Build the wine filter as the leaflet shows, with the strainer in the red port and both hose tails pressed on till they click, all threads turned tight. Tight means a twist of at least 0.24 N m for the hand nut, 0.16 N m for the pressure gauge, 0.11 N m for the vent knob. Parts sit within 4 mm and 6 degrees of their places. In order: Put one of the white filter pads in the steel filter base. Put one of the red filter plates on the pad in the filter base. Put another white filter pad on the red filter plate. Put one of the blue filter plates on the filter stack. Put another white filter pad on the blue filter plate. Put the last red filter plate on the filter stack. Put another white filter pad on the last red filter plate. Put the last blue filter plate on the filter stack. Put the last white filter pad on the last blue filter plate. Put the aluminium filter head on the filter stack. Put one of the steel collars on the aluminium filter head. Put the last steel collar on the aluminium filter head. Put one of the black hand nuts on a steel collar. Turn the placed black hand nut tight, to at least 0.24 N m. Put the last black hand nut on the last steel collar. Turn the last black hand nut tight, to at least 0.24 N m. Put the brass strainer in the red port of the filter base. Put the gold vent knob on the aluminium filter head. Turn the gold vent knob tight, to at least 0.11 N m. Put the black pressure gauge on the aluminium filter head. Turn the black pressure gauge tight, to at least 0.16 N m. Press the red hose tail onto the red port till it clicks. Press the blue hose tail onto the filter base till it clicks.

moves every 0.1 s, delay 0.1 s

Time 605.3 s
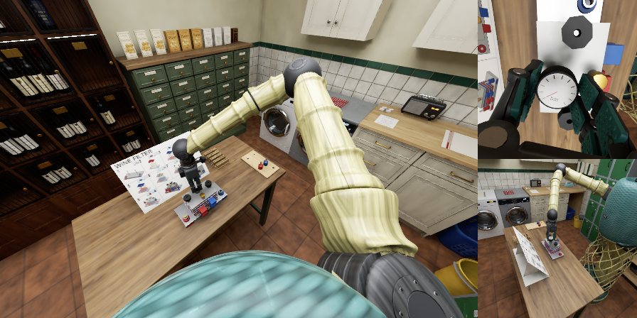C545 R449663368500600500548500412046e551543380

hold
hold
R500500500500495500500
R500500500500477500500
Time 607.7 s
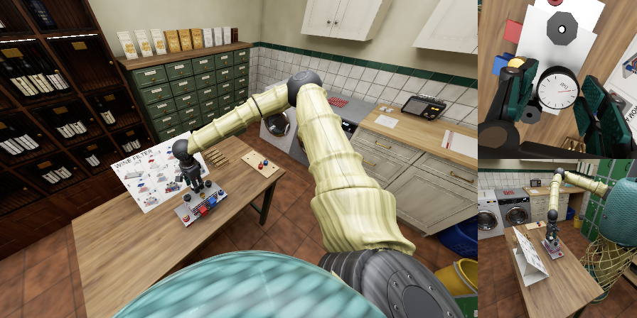C545 R449663368501600500419500559057e556552383

R500500500500449500500
R500500500500449500500
R500500500500449500500
R500500500500450500484e503505501
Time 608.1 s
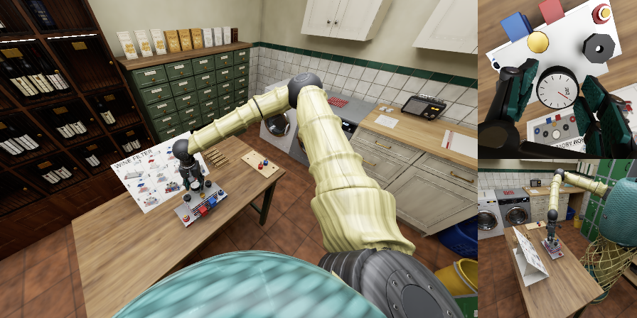C545 R449663368500600500401500486057e556554383

R500500500500466500500
R500500500500486500500
hold
R500500500500502500500
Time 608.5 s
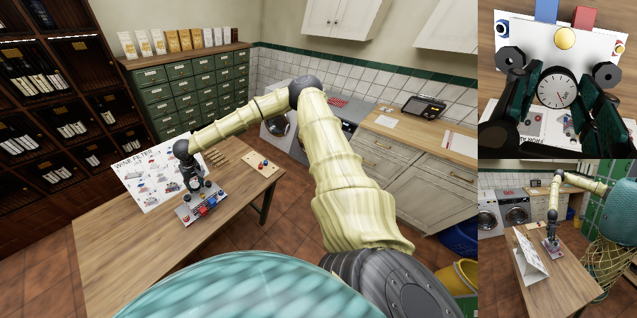C545 R449663368500600500419500441047e557556383

R500500500500517500500
R500500500500537500490
R500500500500549500500
R500500500500552500500e500500500
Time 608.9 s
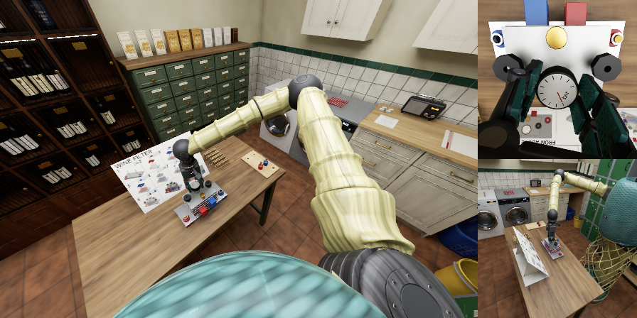C545 R449663368500600500407500464047e557555383

R501500500500551500500
R501500500500551500500
R501500500500551500500
R501500500500552500500
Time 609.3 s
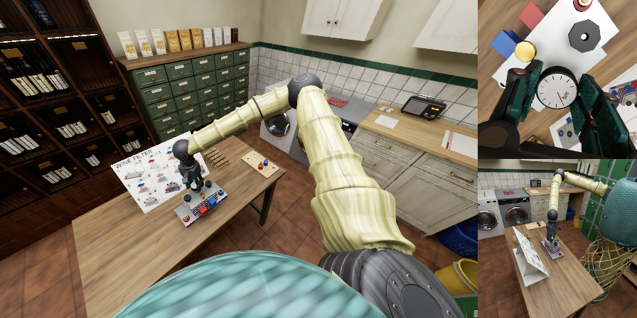C545 R449663368500600500408500539047e556554383

R501500500500552500500e500499500
R501500500500551500500
R501500500500551500500
R501500499499551500500
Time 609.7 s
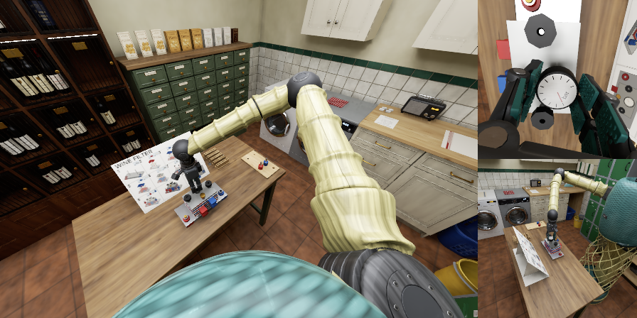C545 R449663368500600501460500592047e556553383

R501500499499552500500
R501500499499552500500
R501500499499551500500e499497499
R501500499499551500500
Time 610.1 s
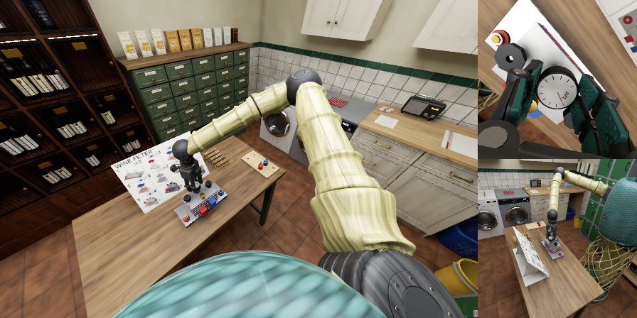C545 R449663368500600500535499594047e554551382

R501500499499551500500e501500500
R501500499499551500500
R501500499499551500500
R501500499499552500500
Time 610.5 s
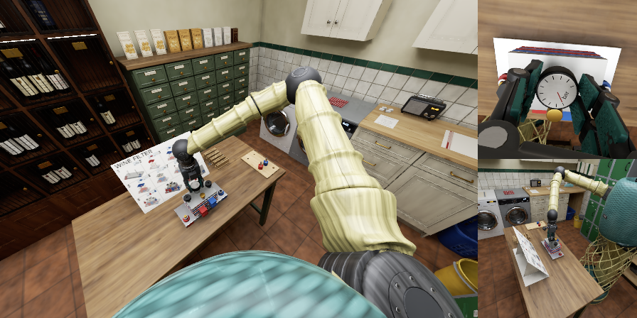C545 R449663369501600500590499543047e554549382

R501500499499552500500
R501500499500551501500e500497499
R501500499500551501500
R500500499500551501500
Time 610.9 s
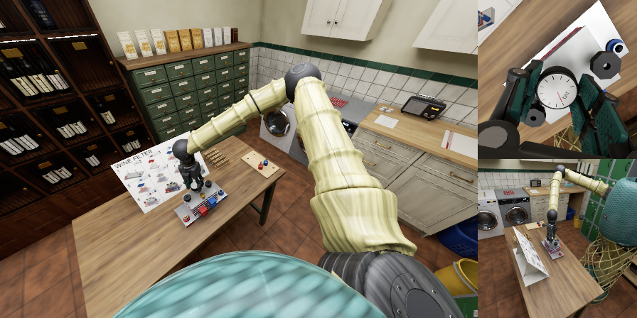C545 R449663369501600500595499469047e553547381

R500500499500552501500
R500500499500541501500
R500500499500522500500
hold
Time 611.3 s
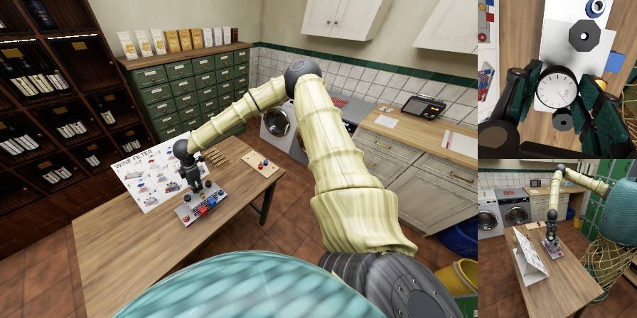C545 R449663369500600500555500417047e552544381

hold
R500500499500505500504
hold
R501500499500504500510
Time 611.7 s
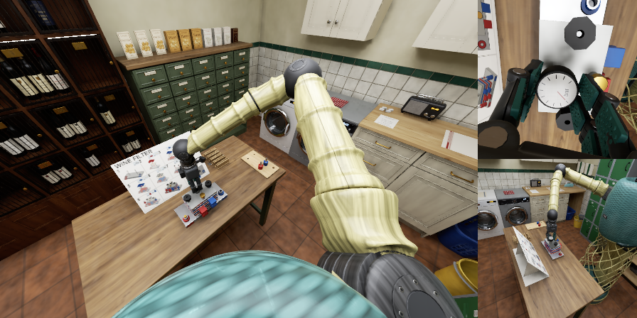C545 R449663368500600500552500414047e551544381

R501499500500503500507
R500496500
R499489500
R500483500e506494498
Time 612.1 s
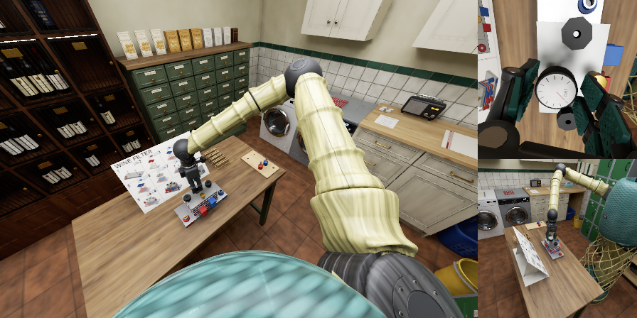C545 R449663368500600500548500413054e552543381

R504478502
R511477507500499500500
R522482515500498500500
R532488522500497499495
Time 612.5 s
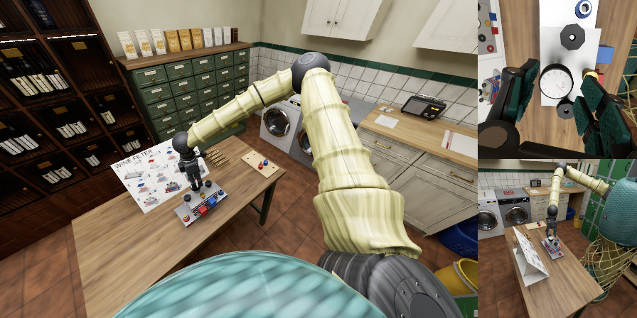C545 R451654370500600500549500413054e557539379

R542494529500497499500
R548498533500496500500e551506494
R550500535500495500500e553509493
R551500535500495500494
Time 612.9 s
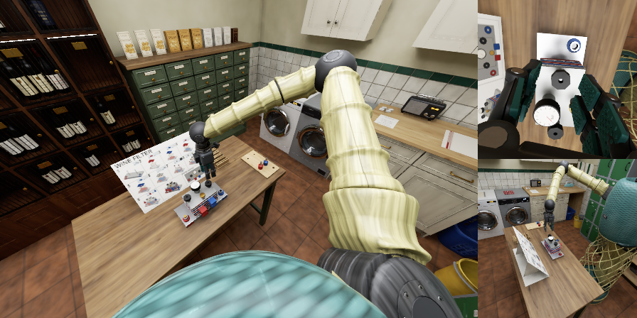C545 R468651381500600500553500415049e575539377

R551500535500495499500
R550500534500494499500
R550500534500493499500
R550501534500493500500e540511486
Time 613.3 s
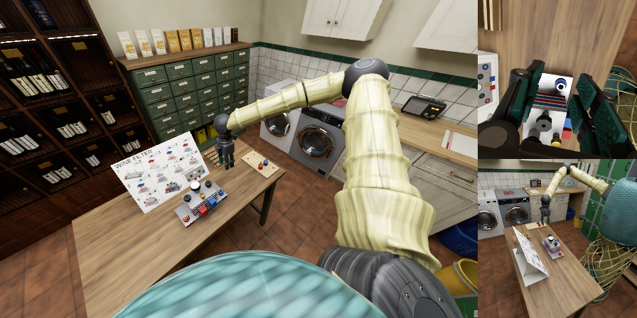C545 R490651396500600499560500420043e596542372

R549505534501494500500e538513486
R548512532501495499500e531514488
R544521530
R541528529500499499500
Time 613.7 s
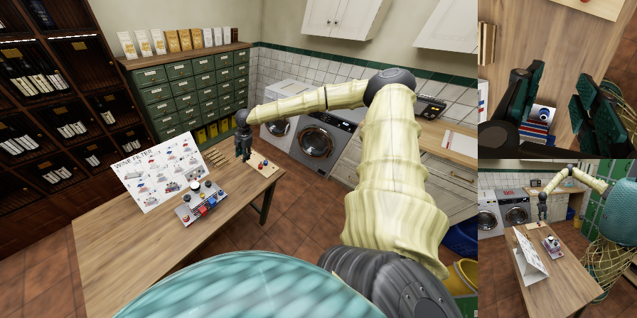C545 R511654411500600499567500426043e612548367

R539534528
R538537526
R534536523501500500500
R529531520
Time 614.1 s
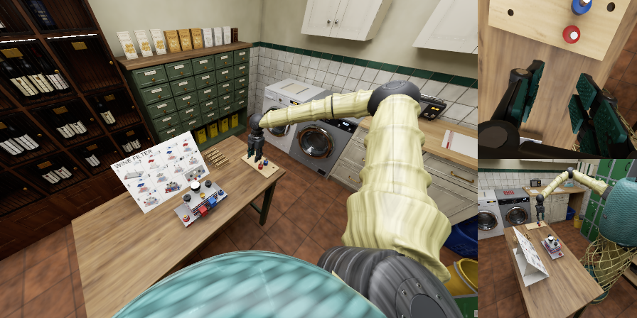C545 R529667423500600499568499427043e618555365

R521522514
R513513509
R506506504
R502502502
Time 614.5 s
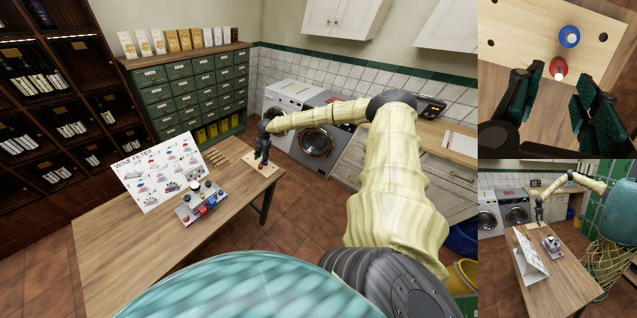C545 R539678430500600499568499427043e620560365

hold
hold
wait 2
R499499499
R498499499
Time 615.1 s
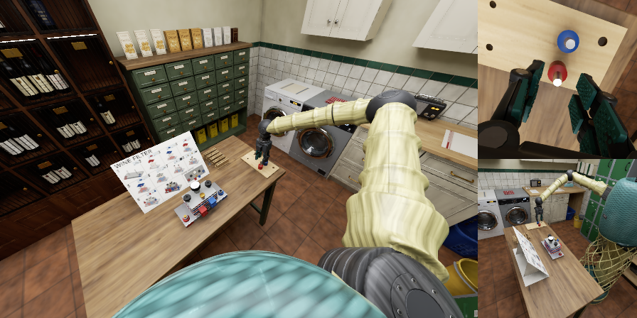C545 R540679430500600499568499427043e620560365

hold
R499499499
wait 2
R500503499
R500507499
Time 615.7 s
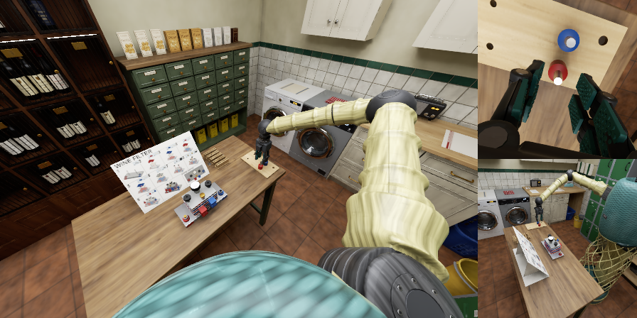C545 R539678430500600499568499427043e620560365

R500513499
R500518499
R500522499e496512504
R499522500
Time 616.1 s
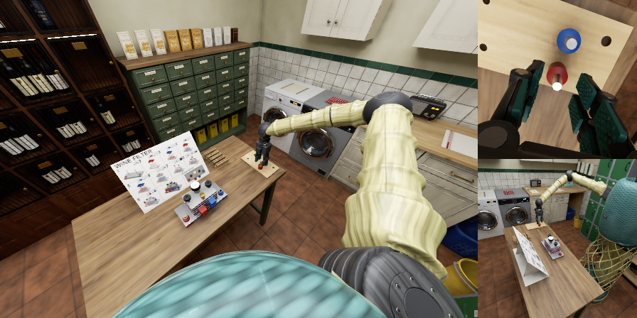C545 R540684430500600499568499427043e618562366

R499520499
R499514499
R500508499
R500503500
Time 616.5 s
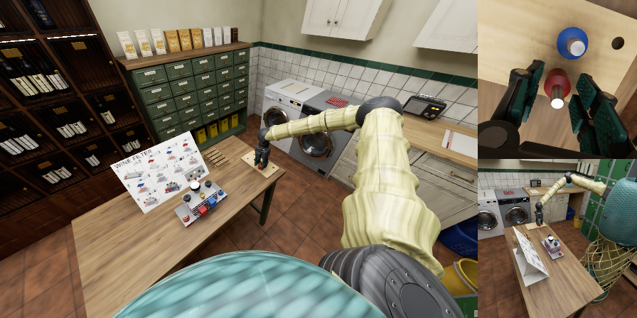C545 R540692430500600499568499427043e616567367

R500501500
hold
R499500500500500500478
hold
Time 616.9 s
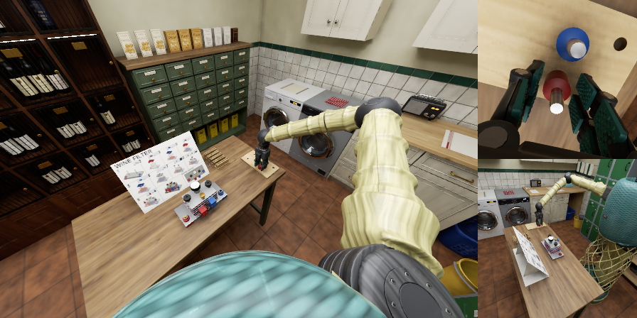C545 R540694430500600499568499427043e616567368

hold
R500499499
hold
hold
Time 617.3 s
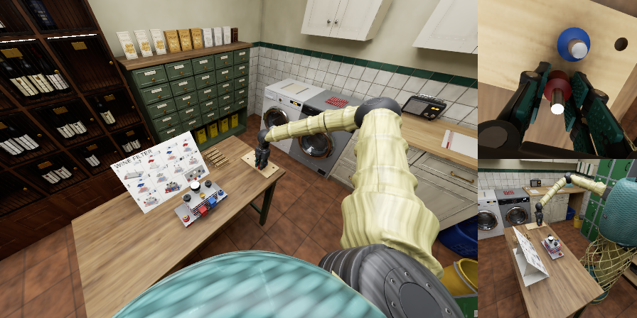C545 R540694430500600499568499427029e616567368

R499499500500500500490
hold
hold
hold
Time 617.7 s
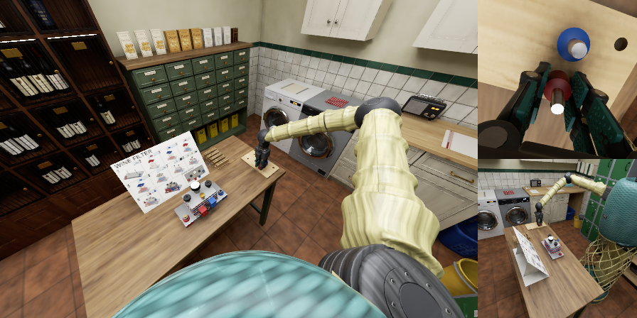C545 R540693430500600499568499427028e616567368

hold
R500496499
R499492499
R498485497
R497479493
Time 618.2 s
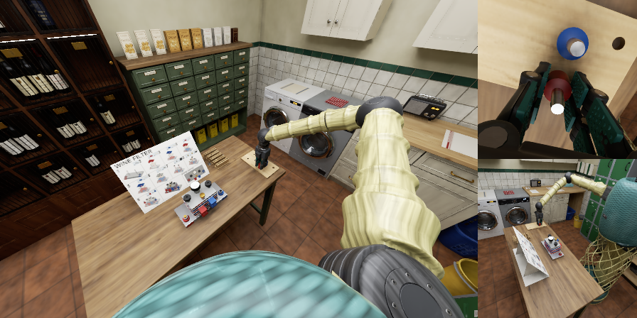C545 R539691430500600499568499427028e616567367

R493472484500499500500
R487466475500498500500
R483463465500497500500
R480462458
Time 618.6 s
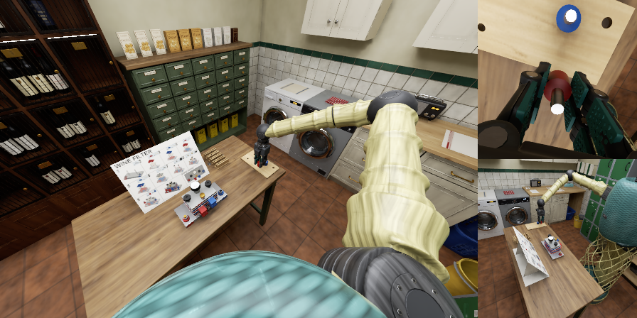C545 R536679422500600500569500428028e620561364

R478462454499498499500e511485490
R477462453499497499500
R476464453499497500500
R474466454498497500500
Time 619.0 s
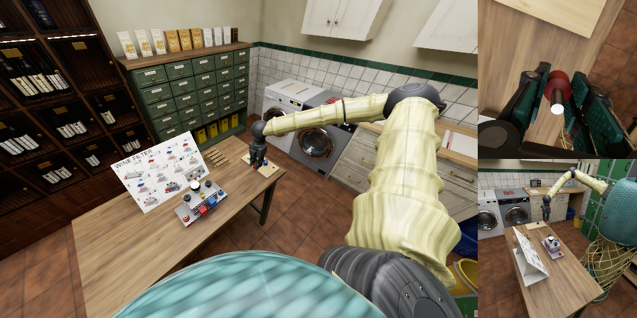C545 R527663403500600501572501431028e626554360

R470472454498496500500
R464480455499495500500
R458490456499494500500e470489516
R453496457499494500500e461490521
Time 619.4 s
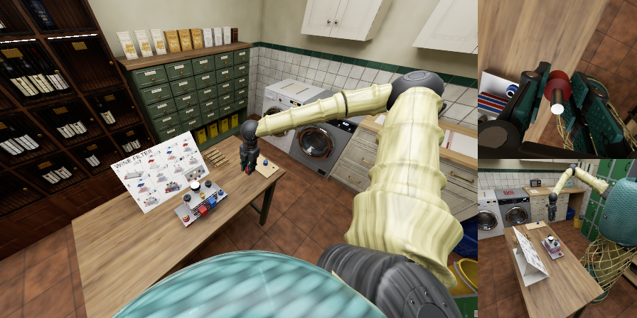C545 R513652384500600500576500435028e622547360

R452500458499494500500e455490522
R451501457499493500500e450491522
R450500457499493501500e447493521
R450501459500494501500e443492519
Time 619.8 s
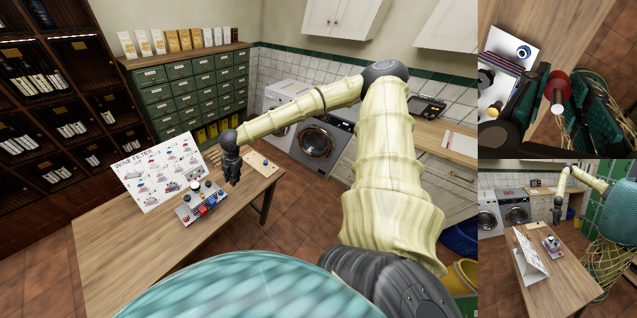C545 R493652366501600500582499443028e604542369

R448503464500496501500e438495518
R445504468499497500500e435499517
R442506473
R440509477
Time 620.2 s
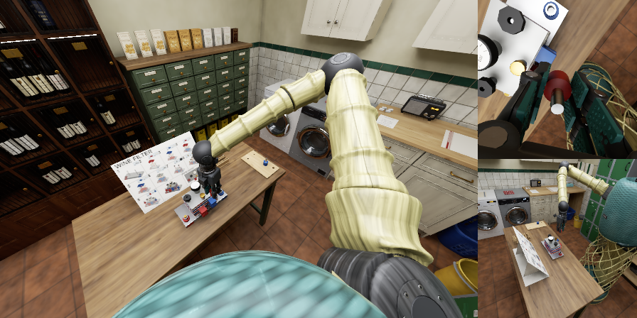C545 R471653351501600500585499448028e577540377

R440510479
R442510480e437511504
R450514483
R460520488
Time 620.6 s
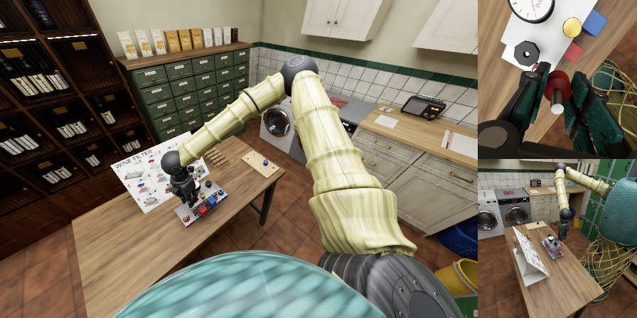C545 R447657343501600500585499448028e548542380

R475527493500500502500
R487532496
R496534498
R499531500
